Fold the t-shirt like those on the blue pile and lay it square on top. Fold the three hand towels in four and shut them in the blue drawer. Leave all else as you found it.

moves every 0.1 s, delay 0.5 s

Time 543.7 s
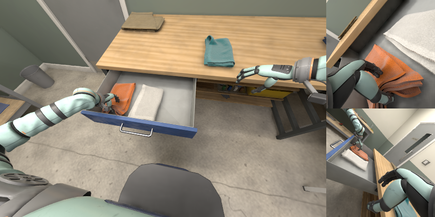C561 R570581318480597515423476559052t513507605i518571605m503571605e627559234 L420633332498600491481491402053t513494605i518428605m504428605e369571257 E512546

L498491493494500502500
L499488494495500501500
L499485496496500500500
L499482497497500500500
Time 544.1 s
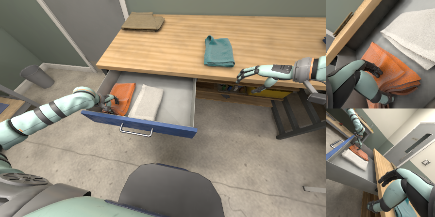C561 R570581318480597515423476559052t513507605i518571605m503571605e627559234 L419633329497599484481484403053t513494605i518428605m504428605e369568258 E512546

L499480499497500500500
L499478501
L500477503
L500477505
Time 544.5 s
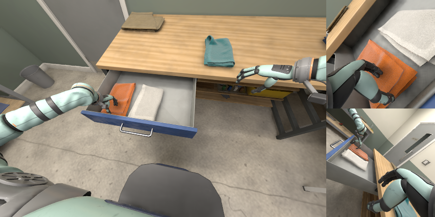C561 R570581318480597515423476559052t513507605i518571605m503571605e627559234 L418630326495597475481474405053t513494605i518428605m504428605e368564260 E512546

L500477507
L501477508
L501479507
L500483506
